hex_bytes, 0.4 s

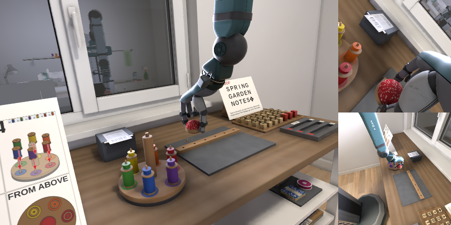R 57 196 555, 1 100 0, -64 0 77, 27, tips 15 17 125, 15 75 125, 7 44 64. Base. Camera 323, -2 26 97, 100 9 0

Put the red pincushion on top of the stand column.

C488985DC7F88095FBDF5800800800800800800800800800800800800
